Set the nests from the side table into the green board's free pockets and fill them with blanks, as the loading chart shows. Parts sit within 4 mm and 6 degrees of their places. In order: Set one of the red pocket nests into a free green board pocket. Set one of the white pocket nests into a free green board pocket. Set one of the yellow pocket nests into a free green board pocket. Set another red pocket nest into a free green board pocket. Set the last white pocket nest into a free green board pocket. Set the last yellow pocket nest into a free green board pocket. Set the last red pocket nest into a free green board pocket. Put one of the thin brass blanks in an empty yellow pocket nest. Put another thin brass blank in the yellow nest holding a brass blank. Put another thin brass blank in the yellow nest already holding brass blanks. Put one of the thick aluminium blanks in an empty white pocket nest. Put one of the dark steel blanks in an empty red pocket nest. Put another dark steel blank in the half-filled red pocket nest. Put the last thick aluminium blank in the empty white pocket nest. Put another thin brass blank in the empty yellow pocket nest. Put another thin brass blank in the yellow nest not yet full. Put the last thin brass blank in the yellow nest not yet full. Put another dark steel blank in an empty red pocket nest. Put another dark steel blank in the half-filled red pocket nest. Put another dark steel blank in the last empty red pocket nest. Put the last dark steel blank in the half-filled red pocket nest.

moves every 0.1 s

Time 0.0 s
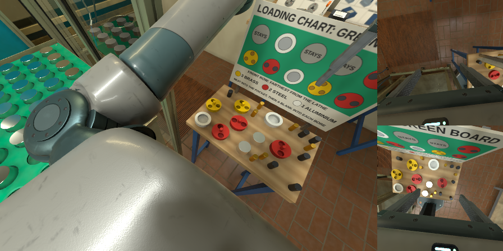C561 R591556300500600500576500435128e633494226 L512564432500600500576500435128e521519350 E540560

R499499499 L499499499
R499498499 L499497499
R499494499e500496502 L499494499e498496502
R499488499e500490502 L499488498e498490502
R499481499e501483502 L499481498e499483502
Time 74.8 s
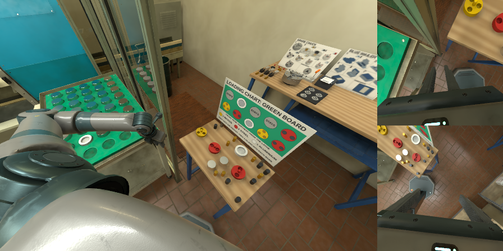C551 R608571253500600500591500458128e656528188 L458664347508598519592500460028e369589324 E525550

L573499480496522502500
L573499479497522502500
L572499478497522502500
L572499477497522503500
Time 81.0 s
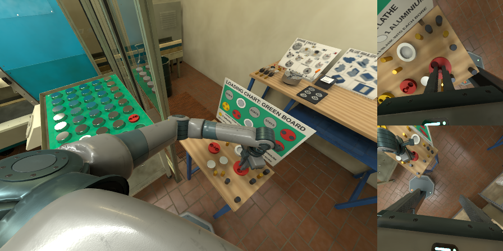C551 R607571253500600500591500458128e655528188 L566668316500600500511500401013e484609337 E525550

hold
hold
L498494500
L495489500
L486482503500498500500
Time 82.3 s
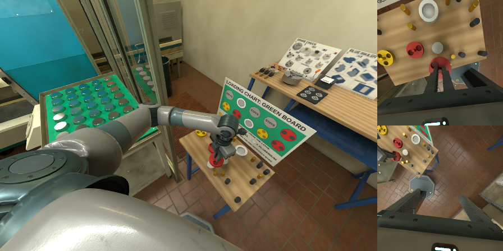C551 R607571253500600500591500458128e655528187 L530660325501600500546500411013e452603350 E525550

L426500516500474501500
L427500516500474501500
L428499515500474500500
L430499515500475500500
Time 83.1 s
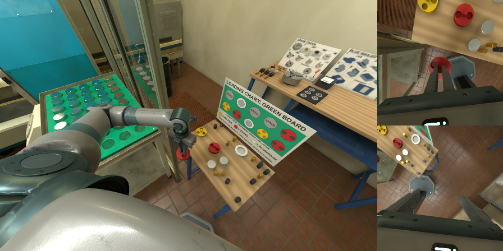C551 R607571253500600500591500458128e656528187 L489660334500600500585500448013e405600343 E525550

L435499512500474500500
L435499510500475500500
L435499509500475500500
L435499508500475500500
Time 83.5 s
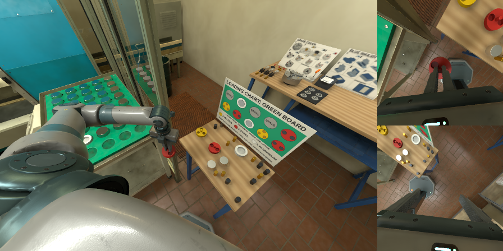C551 R608571253500600500591500458128e656528187 L466660338500600500597500478013e383591335 E525550

L435499509500474500500
L436499509500474500500
L436499508500474501500
L436499507500475501500
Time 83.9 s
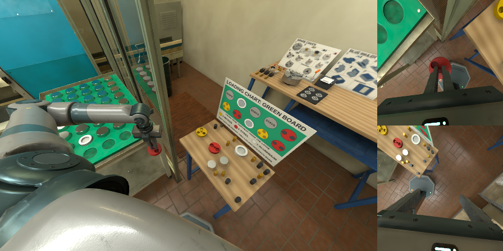C551 R608571253500600500591500458128e656528187 L445660341500600500600500507013e366579324 E525550

L435499506500475500500
L435498505500474500500
L434498504500474500500
L433498503500474500500
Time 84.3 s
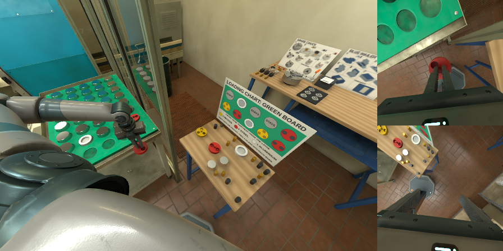C551 R608571253500600500591500458128e656528188 L427660343500600500595500531013e354563313 E525550

L433499502500475500500
L432499502500475500500
L431498502500474500500
L430498502501474501500
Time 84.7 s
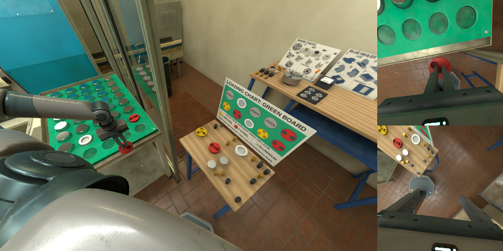C550 R608571253500600500591500458128e656528188 L403661344500600500580500560013e348546304 E525550

L428498501501474501500
L427498500500475501500
L426498500500475500500
L425499500500475500500
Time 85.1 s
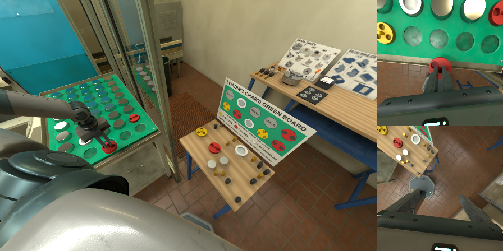C550 R608571253500600500591500458128e656528188 L380661345500600499560500580013e346533297 E525550

L424499500501475500500
L424500500501476501500e498488488
L426501500500478501500e497495489
L434507500500482501500
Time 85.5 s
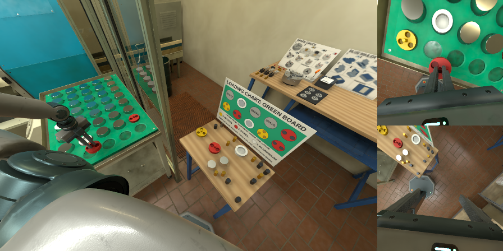C550 R608571253500600500591500458128e656528188 L359661345501600500539500592013e346528293 E525550

L445513499500487501500
L462521499
L477526499
L489526499
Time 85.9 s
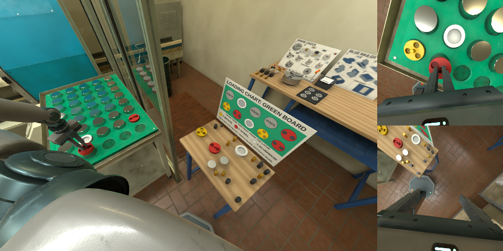C550 R608571253500600500591500458128e657528188 L343668346500600500529500596013e345532294 E525550

L495520499
L499512498
hold
hold
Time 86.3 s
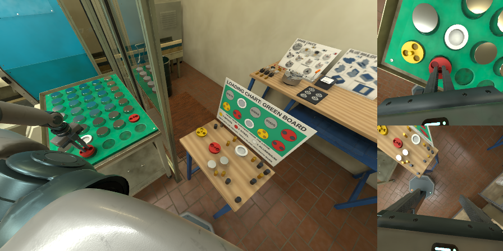C551 R608571253500600500591500458128e657528188 L343673345500600500529500596013e345536296 E525550

hold
hold
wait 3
L502498499
hold
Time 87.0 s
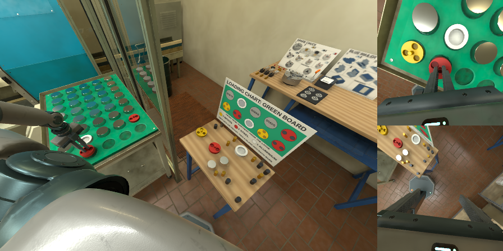C550 R608571253500600500591500458128e657528188 L343673345500600500529500596013e345536296 E525550

hold
hold
L500501499500499500500
L500504499
L499506500500498500500
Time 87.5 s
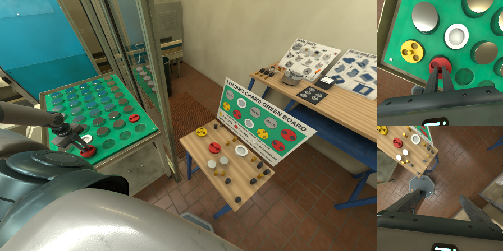C550 R608571253500600500591500458128e657528188 L343673345500600500528500596013e345537296 E525550

L499506500
L499505500
L500505499
L500504499
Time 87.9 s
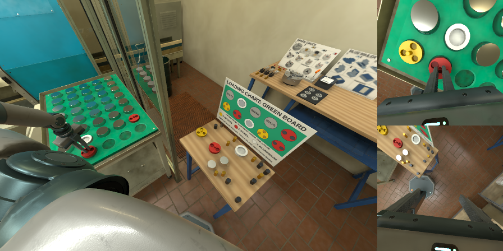C550 R608571253500600500591500458128e657528188 L343676346500600500527500596013e346539297 E525550

L501505498
L501505498
L501506498
L500505499
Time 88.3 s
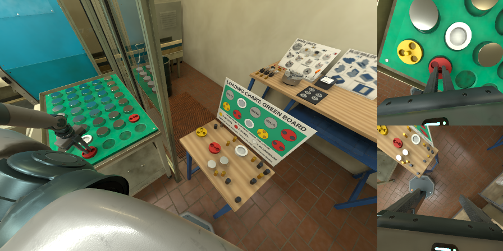C550 R608571253500600500591500458128e657528188 L343678346500600500527500596013e346540298 E525550

L500504499501499500500
L500502499501492500500
L500501499500485500500
L501502499500483499500
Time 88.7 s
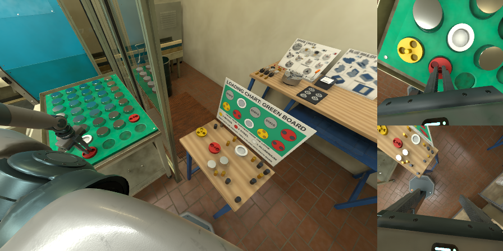C550 R608571253500600500591500458128e656528188 L342679346500600500518500598013e346541299 E525550

L500501499500485500500
L500501499500494500500
L500501499500501500500
L500501499500504500500
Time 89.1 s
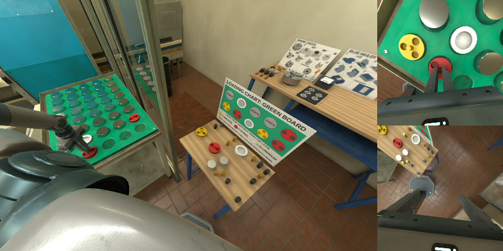C550 R608571253500600500591500458128e656528188 L342679346500600500510500599013e346541299 E525550

hold
hold
hold
L500502499500494500500
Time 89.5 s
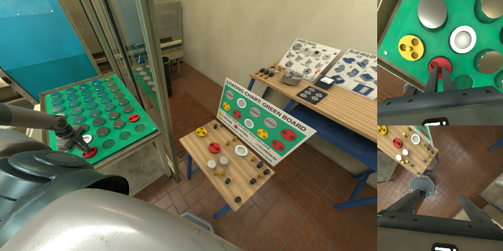C550 R608571253500600500591500458128e656528188 L342679346500600500512500599013e346541299 E525550

L499502499500490500500
L499502499500495500500
L499502499500506500500
L499502499500515500500
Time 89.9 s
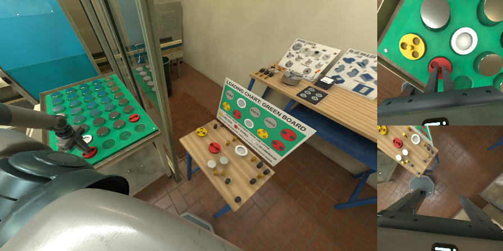C550 R608571253500600500591500458128e656528188 L342679346500600500510500600013e346541299 E525550

L500502499500518500500
L500502499500508500500
L500501499500497500500
L500501499500492500500
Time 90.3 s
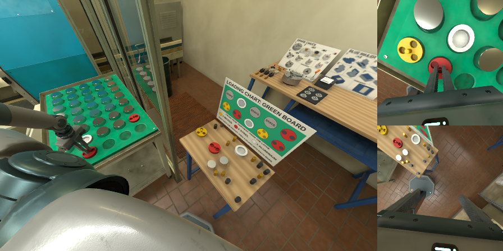C550 R608571253500600500591500458128e656528188 L342679346500600500517500599013e346541299 E525550

hold
hold
hold
hold
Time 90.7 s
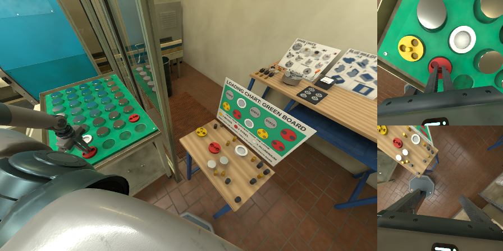C550 R608571253500600500591500458128e656528188 L342679346500600500513500599013e346541299 E525550

L500502498500500500514
L500502498500500500509
L500500499
L500494499
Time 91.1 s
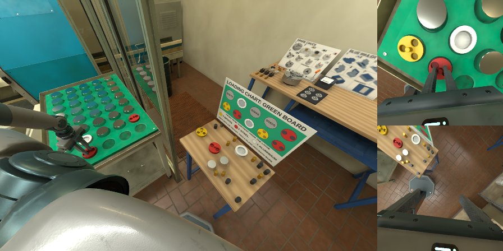C551 R608571253500600500591500458128e657528188 L342679346500600500513500599022e346541299 E525550

L500488499
L501478499
L502470499
L510466499
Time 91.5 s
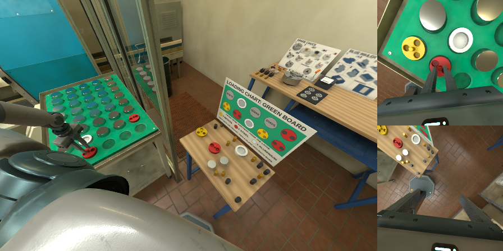C550 R608571253500600500591500458128e657528188 L343673346500600500513500599022e346537297 E525550

L520468498500501500500
L536474498500506500500
L549481498501511501500
L561489498501515501500e501498501
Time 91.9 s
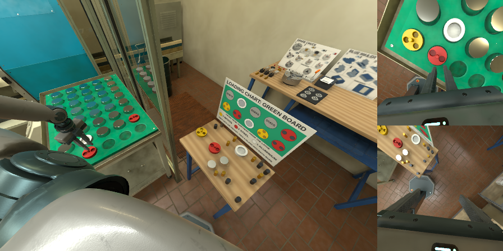C550 R608571253500600500591500458128e657528188 L354665346499600500520500598022e346530295 E525550

L568494498501518502540
L572497500501520502540
L573498500501521502540
L573499500501522502539
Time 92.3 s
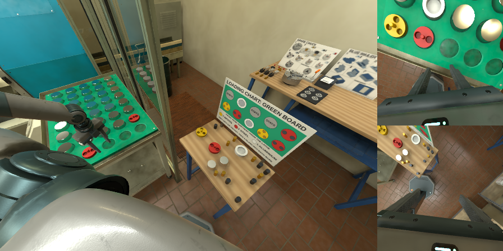C550 R608571253500600500591500458128e656528188 L374664346497600501539500592062e346533297 E525550

L573499500501522502500
L573499500501523502500
L572498500502523501500
L572498500502524501500
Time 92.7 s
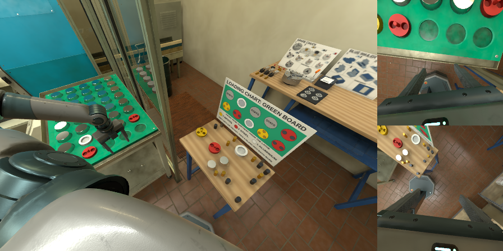C550 R608571253500600500591500458128e656528188 L400664346495600504563500578091e347544303 E525550

L573498500502524501500
L574499500502524502500
L574499500503524502500
L573499499503524502500e531560534
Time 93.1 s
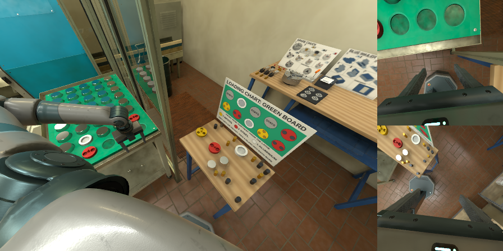C550 R608571253500600500591500458128e656528188 L424664346495600507582500558091e353562312 E525550

L573499499503524501500
L573499498503525501500
L573499497503525501500
L573498496503525501500
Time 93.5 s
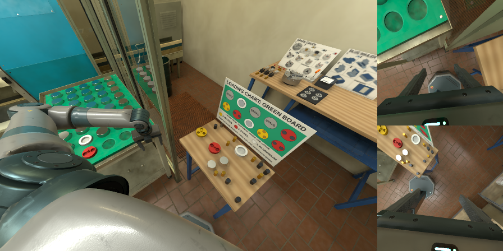C551 R608571253500600500591500458128e656528188 L447664346496599512594500533091e365581323 E525550

L574498496503524501500
L574498497503524500500
L574499498503524500500e565536532
L574499499503524500500
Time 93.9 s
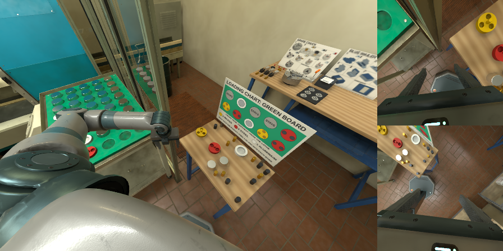C551 R608571253500600500591500458128e656528188 L471664345499599515600500507091e384596333 E525550

L574499500503524500500
L574498501503523500500
L574499501503523499500
L574498502503523499500
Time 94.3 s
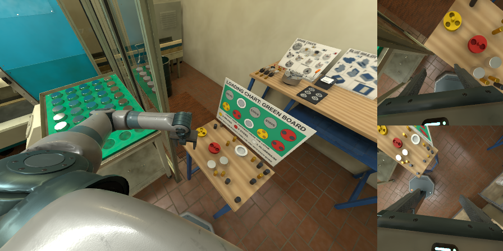C551 R607571253500600500591500458128e656528187 L495664346503598518598500480091e406604342 E525550

L574498502502523499500e566507518
L574498502502522499500e566503517
L574498502502521499500e565500514
L574498502503521498500e564499511
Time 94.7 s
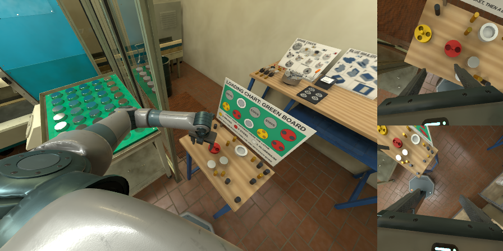C551 R607571253500600500591500458128e656528187 L519664347508598518590500457091e427606347 E525550

L573498502503521498500
L573498501502520498500
L573498501502520498500
L573498501502519498500
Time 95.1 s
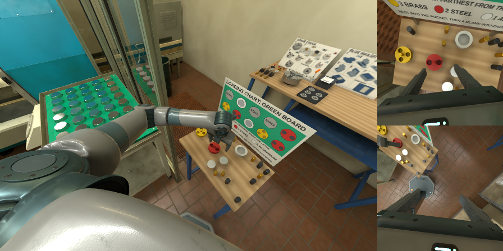C551 R607571253500600500591500458128e655528187 L543664347514597518578500438091e447605349 E525550

L573499501502519498500
L572500501502518497500e559490495
L568502501502516497500
L559506501501513498500
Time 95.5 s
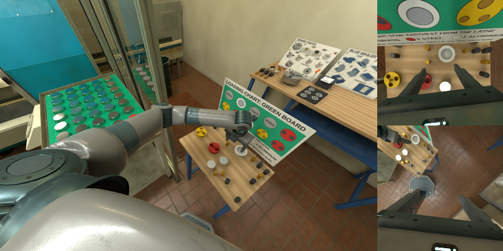C551 R607571253500600500591500458128e655528187 L566664348519597516565500424091e467602348 E525550

L547510500501509498500
L531512500
L517512501
hold
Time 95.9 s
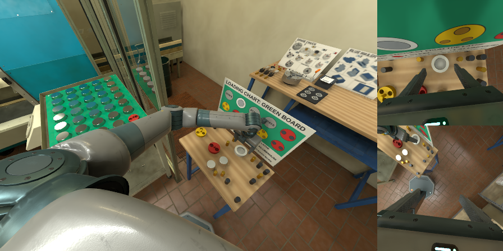C551 R607571253500600500591500458128e655528188 L576668348520597515560500420091e477602345 E525550

L501504500
hold
hold
hold
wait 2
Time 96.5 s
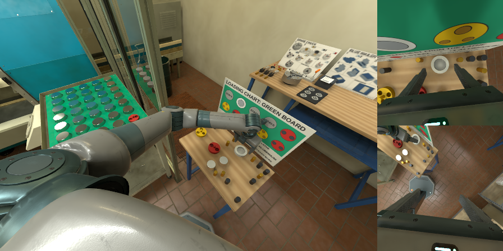C551 R607571253500600500591500458128e655528188 L577669348521597516560500420091e478602344 E525550

L498499500
L497499500
hold
hold
hold
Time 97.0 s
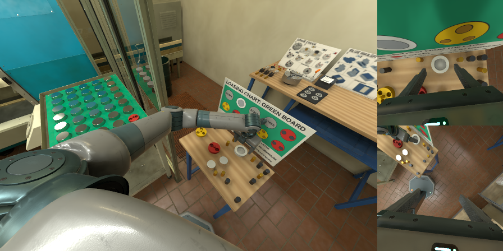C551 R607571253500600500591500458128e655528188 L577669348521597516560500420091e477602344 E525550

L499505500
L501513502
L503522503
L504528504
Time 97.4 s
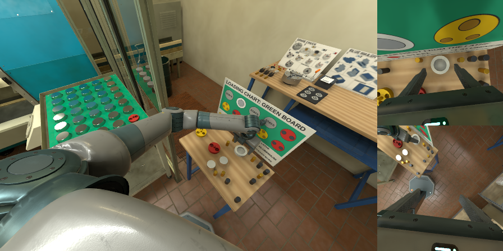C551 R607571253500600500591500458128e655528188 L577673349521597515560500420091e478604343 E525550

L505530504
L504529504
L503524503
L502517503
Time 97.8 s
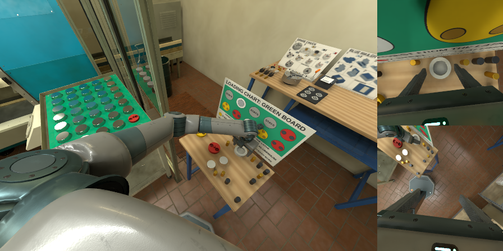C551 R607571253500600500591500458128e655528188 L579682350521597515560500420091e480608340 E525550

L502511502
L501507501
hold
L499501500
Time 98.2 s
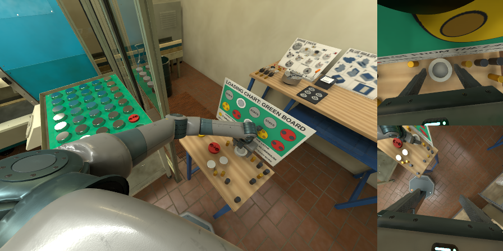C551 R607571253500600500591500458128e655528188 L580686351521597516560500420091e481609338 E525550

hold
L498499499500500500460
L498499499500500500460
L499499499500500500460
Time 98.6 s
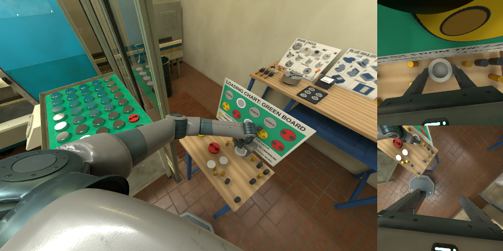C551 R607571253500600500591500458128e655528188 L580686351521597516560500420076e481609338 E525550

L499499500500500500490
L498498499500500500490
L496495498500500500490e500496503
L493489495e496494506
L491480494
